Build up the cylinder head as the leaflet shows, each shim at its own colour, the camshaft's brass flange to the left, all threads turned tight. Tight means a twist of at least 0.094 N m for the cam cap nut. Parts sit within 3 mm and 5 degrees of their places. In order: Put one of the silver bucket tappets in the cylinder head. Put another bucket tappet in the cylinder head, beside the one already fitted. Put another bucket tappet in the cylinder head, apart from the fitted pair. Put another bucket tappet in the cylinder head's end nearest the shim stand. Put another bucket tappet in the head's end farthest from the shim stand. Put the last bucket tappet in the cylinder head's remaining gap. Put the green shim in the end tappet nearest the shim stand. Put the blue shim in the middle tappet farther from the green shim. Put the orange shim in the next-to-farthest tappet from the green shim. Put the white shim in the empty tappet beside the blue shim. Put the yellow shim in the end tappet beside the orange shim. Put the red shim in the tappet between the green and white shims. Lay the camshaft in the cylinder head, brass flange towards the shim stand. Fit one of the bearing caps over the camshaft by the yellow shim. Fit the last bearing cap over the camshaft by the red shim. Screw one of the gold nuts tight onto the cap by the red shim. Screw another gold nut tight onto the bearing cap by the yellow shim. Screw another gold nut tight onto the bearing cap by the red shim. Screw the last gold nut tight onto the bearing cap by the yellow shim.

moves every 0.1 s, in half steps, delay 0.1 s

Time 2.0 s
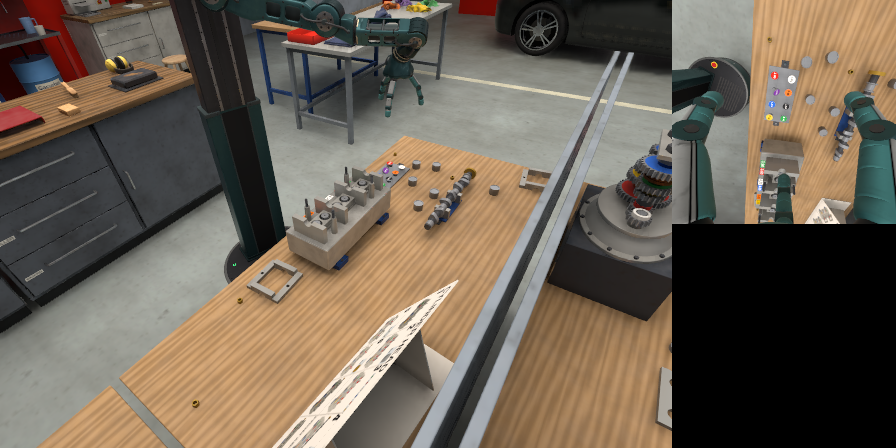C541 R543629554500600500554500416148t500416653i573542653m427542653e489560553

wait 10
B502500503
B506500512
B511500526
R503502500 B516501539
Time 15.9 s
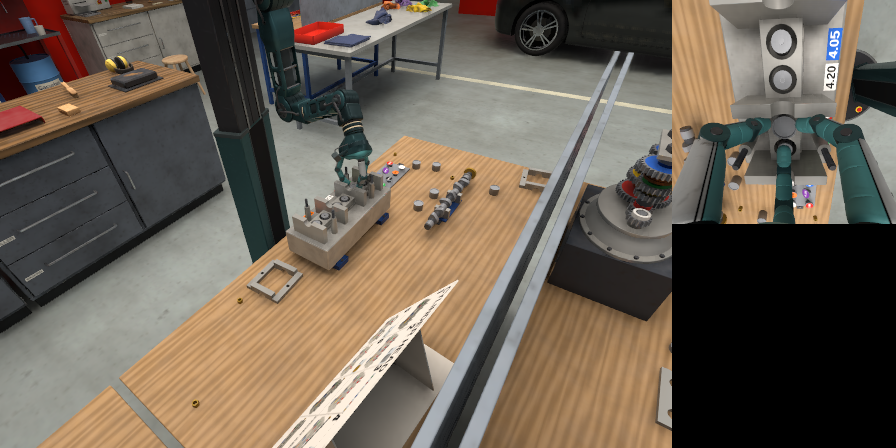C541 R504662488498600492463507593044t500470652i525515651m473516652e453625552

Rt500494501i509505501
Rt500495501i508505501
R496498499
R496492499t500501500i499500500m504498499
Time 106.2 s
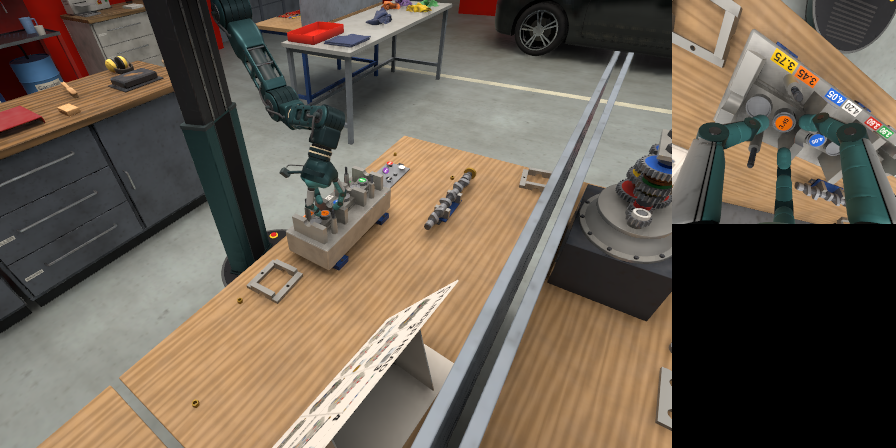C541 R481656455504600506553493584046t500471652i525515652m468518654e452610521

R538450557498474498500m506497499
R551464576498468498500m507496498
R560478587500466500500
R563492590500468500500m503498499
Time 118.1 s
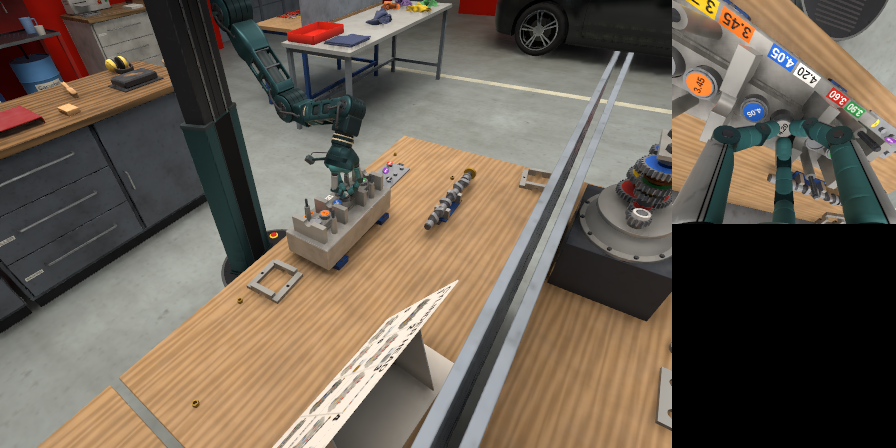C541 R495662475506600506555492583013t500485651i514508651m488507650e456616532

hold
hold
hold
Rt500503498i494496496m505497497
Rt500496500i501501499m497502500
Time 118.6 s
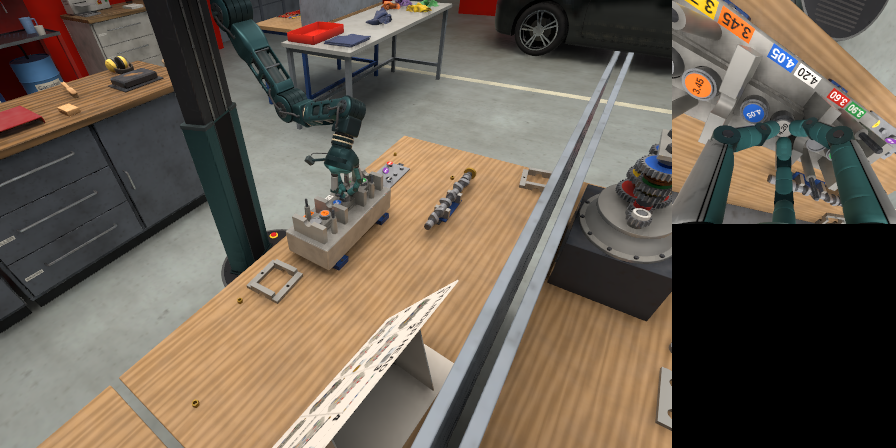C541 R495663475506600506555492583013t500485650i514508651m488507650e456616532

Rt500489502i509505502m489506502
Rt500487502i511506502m487508502
R500500502m485508503
Ri507504501m487508502
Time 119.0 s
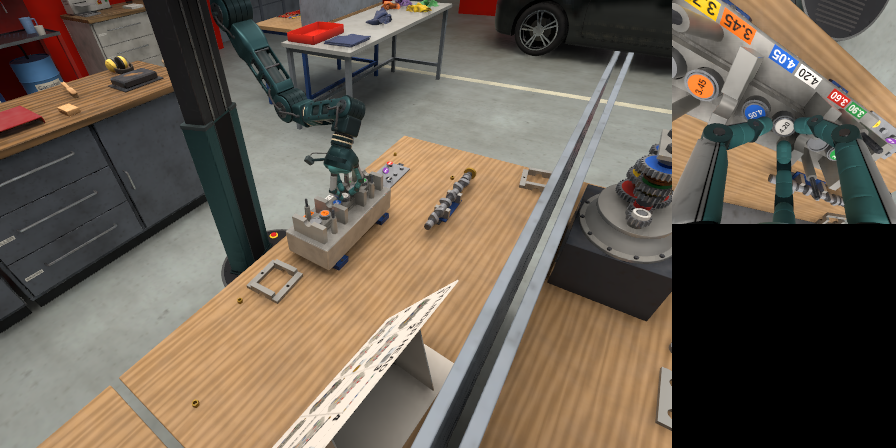C541 R495662475506600505556492583033t500473652i522513652m481511651e456616532

Ri506503501m488507503
Rt500498501i505503501m488507503
R505500505t500498500m489507503
R507494505t500498500m489507503
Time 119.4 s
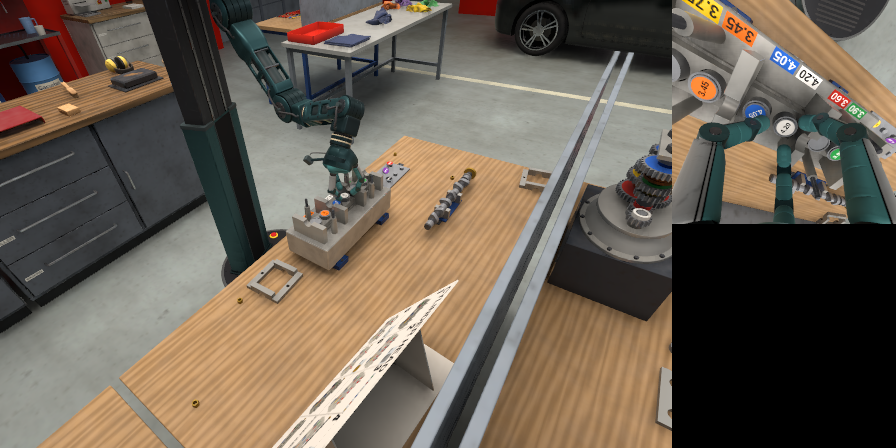C541 R495662475506600505556492583040t500471653i526515652m477513651e456616532

R507490505t500499500m489506503
R507486507i500500501
R507476507500496500500t500501500i498499500
R509462509500488500500m492505502
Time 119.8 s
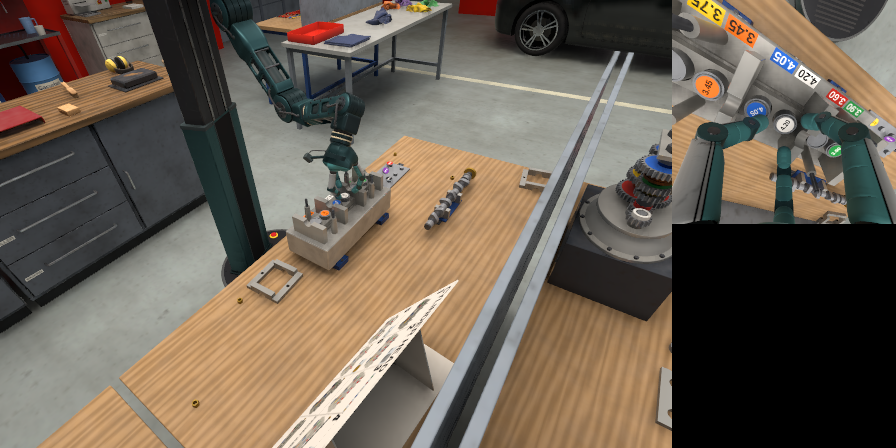C541 R495659475506600506555492583046t500470652i527516653m471516653e456616532

R513452520498480500500m496502501
R523444533498472498500m505497499
R533454550498466500500m507496499
R545470566498464500500m507496499
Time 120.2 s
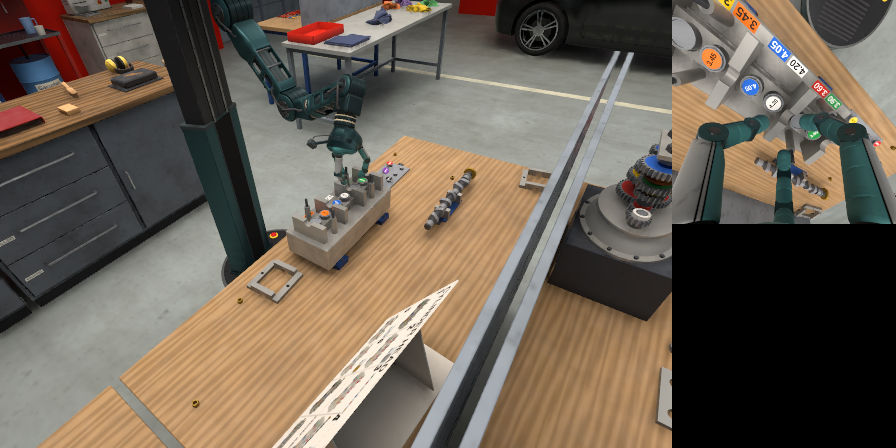C541 R500648482505600505538494592045t500471652i526515653m471517653e459616535

R553488578498462500500
R555500581498462500500
R555510579496462499500
R553516578498462498500
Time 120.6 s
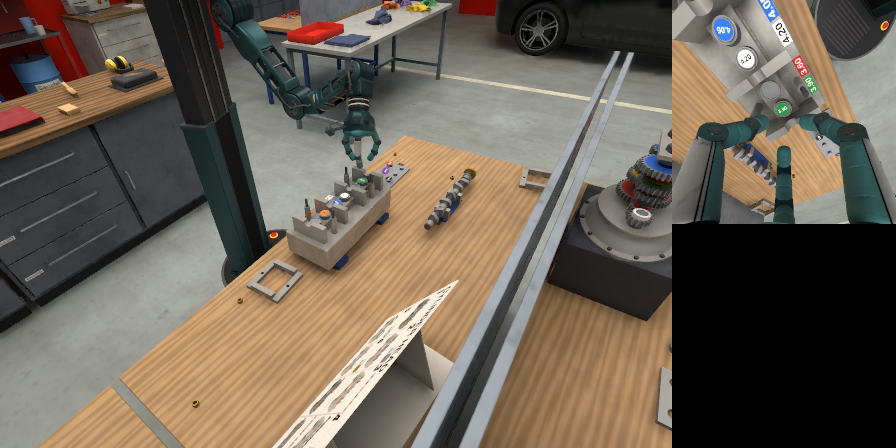C541 R512647499503600503510496599042t500471652i526515653m475515653e462620545

R553520578498460500500
R553524578498462500500
R553528576498462500500
R553532576498462500500
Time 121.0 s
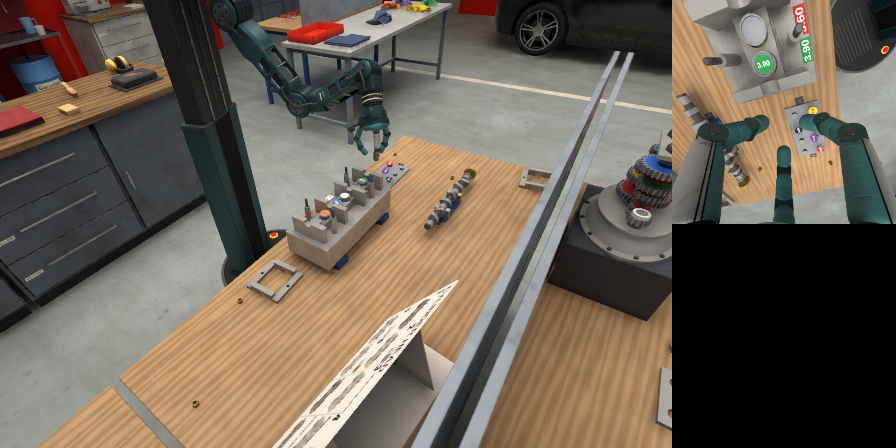C541 R525653518502600502477498597042t500471652i526515653m475515653e463622554

R550536574498462500500
R550542572500462500500
R548548568500460498500
R543556563498460498500
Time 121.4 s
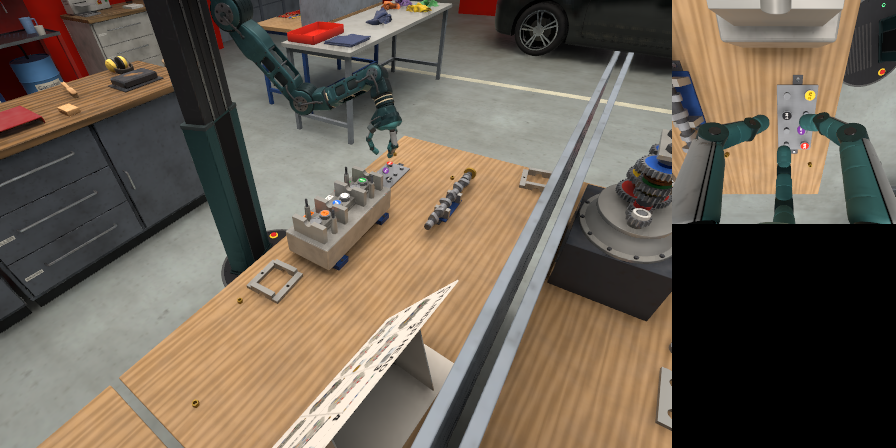C541 R535663533501600501450499586042t500471652i526515653m475515653e464623562

R536566554498462500500
R530574544498464500500
R520574530500468500500
R510566517500472500500
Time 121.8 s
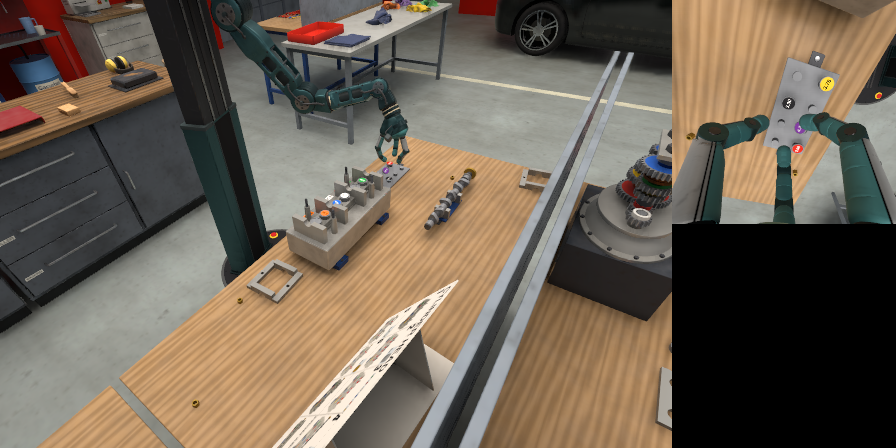C541 R541677541499600500431499572042t500471652i526515653m475515653e464623565

R505544505500482498500
R500520500500492498500
hold
hold
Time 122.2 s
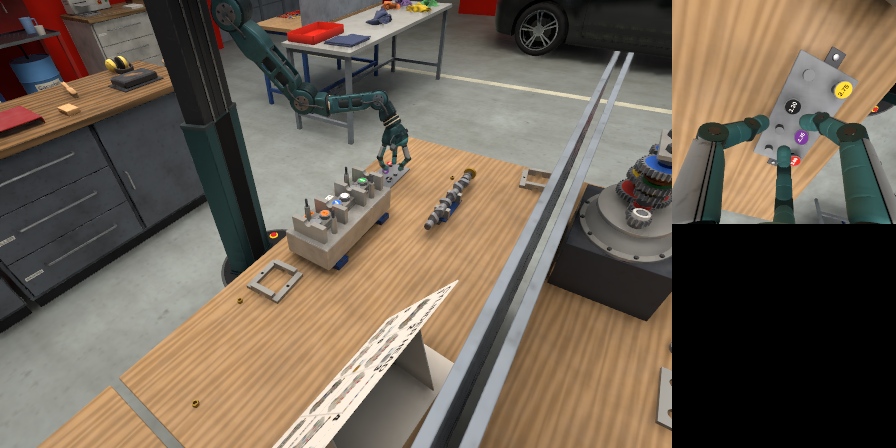C541 R541683542500600500425500566042t500471652i526515653m475515653e463624565

hold
hold
B498500499
B489500493
B474500484
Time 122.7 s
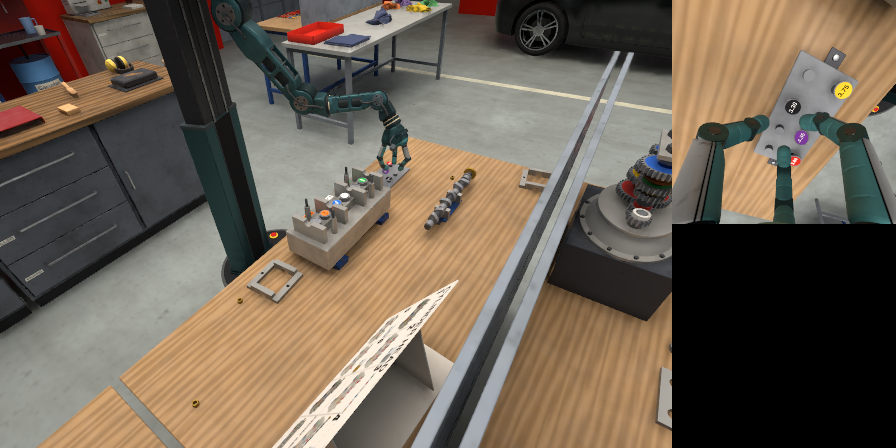C541 R540683541500600500426500567042t500471652i526515653m475515653e461624565

B461501476
B457501474
B463501478
B477500486
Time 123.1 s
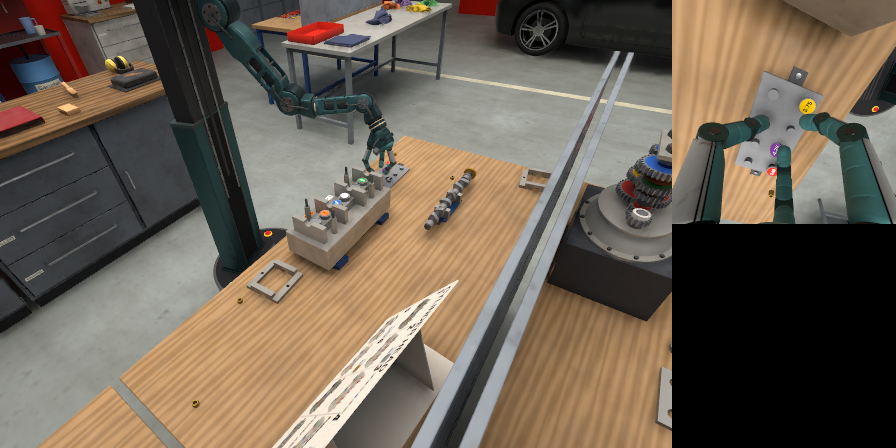C541 R519682537501600500431500572042t500471652i526515653m475515653e444624566

hold
hold
hold
hold
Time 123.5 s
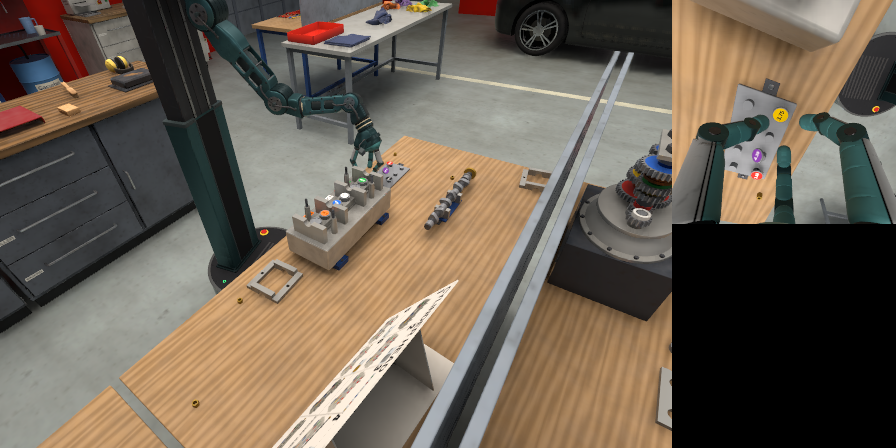C541 R519683536500600500431500573042t500471652i526515653m475515653e442624566

hold
hold
hold
hold
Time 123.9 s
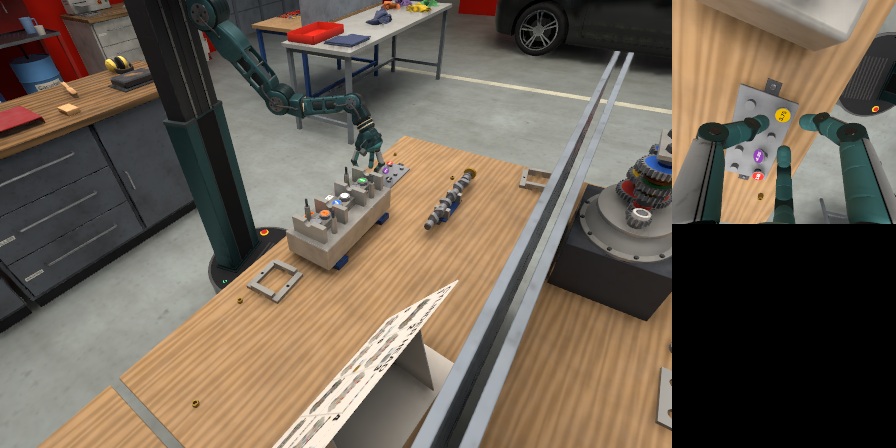C541 R518682537500600500431500573042t500471652i526515653m475515653e442624567

hold
hold
R498514500
R500530498
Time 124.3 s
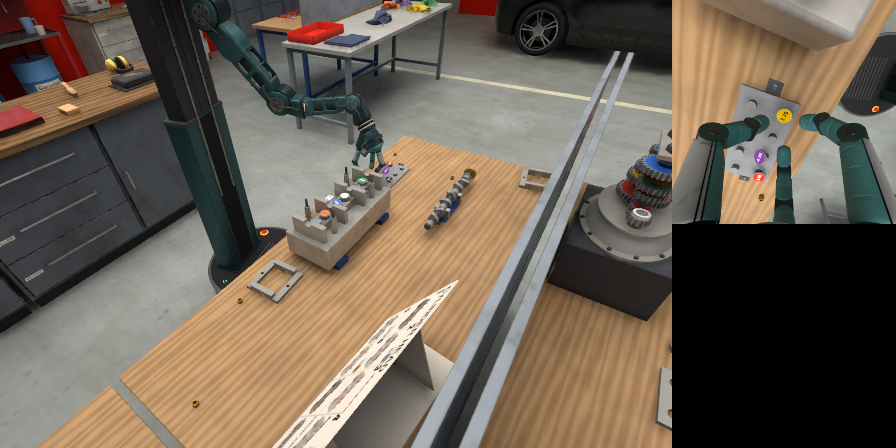C541 R519683536500600500431500573042t500471652i526515653m475515653e443624566

R502536498
R504534499
R502522500
hold
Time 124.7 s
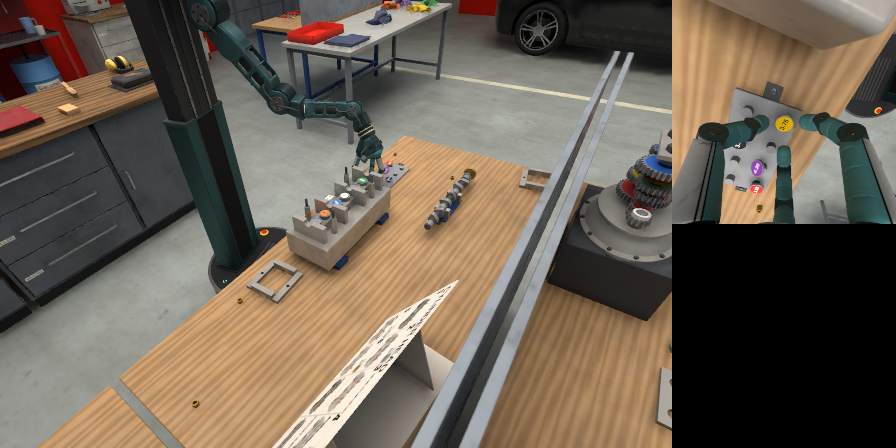C541 R519691536500600500431500573042t500471652i526515653m475515653e444623566

hold
hold
R498510500
R500518502
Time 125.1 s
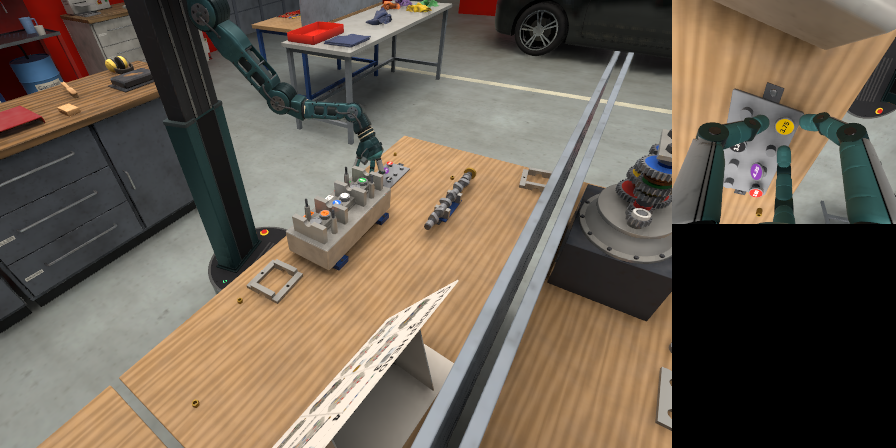C541 R519691536500600500431500573042t500471652i526515653m475515653e444623566

R500514502
R500506500
hold
hold
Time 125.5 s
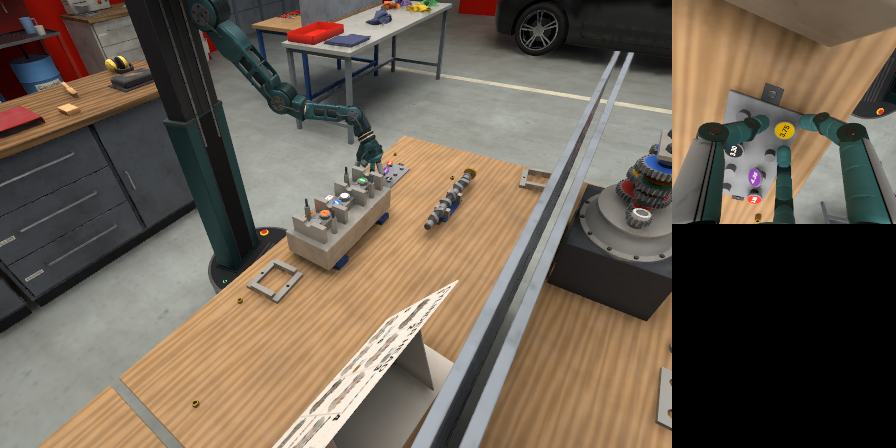C541 R519693536500600500431500573042t500471652i526515653m475515653e444623566

hold
Rt500505500i495497499m505497499
hold
Rt500505500i495497500m505497500
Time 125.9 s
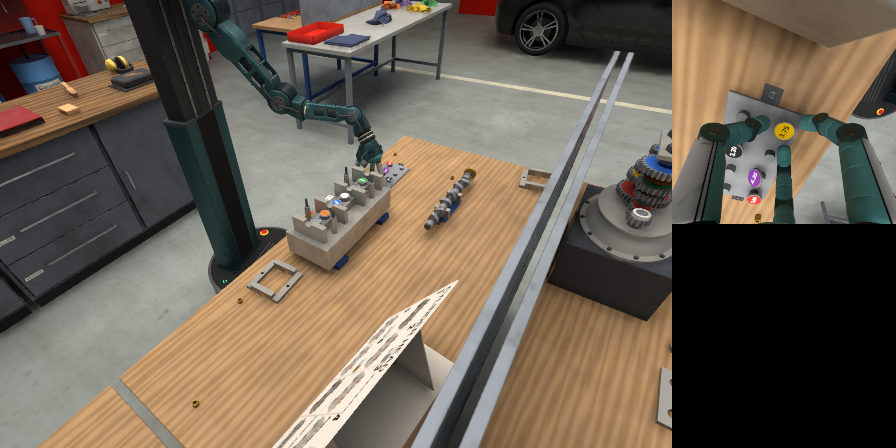C541 R519693536500600500431500573034t500475652i523513652m478513652e444623566

Rt500505500i496498500m504498500
Rt500505500i496498500m504498500
Rt500505500i496498500m505497500
Rt500505500i496498500
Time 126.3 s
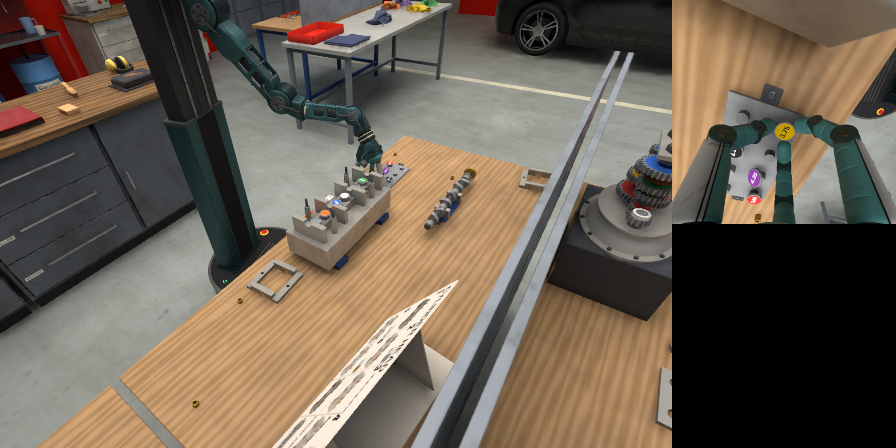C541 R519693536500600500431500573024t500480653i519511652m483510653e444623566

Rt500501500i499500500m501500500
Rt500505497i493496496m507496496
Rt500510494i486492492m514492492
Rt500511494i485492492m514492492
Rt500505498i493496497m507496497
